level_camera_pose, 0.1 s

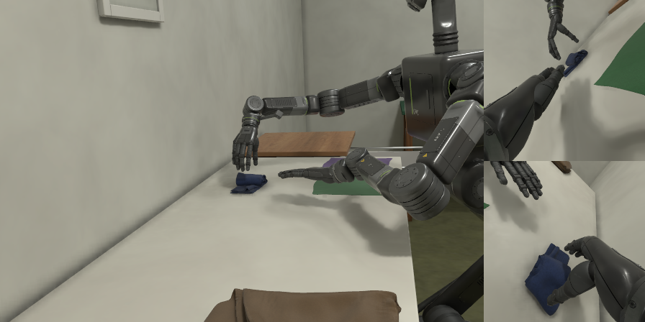R 7 370 1632, -2 100 -7, -32 -8 -95, 96, tips 15 -10 124, 21 103 125, 4 103 126, -13 103 122, -28 101 104. L 169 431 1401, -42 87 24, 64 48 -60, 30, tips 55 -104 74, 26 -144 97, 4 -153 102, -18 -145 97, -40 -123 85. Base. Camera 1227, -1 21 98, 100 7 0
R502592658498600493468492405096t500500500i500500500m500500500r500500500l500500500 L542608600458587524564548440030t500500500i500500500m500500500r500500500l500500500 B500500500

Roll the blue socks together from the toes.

R502594659497599488469488406096l500502500
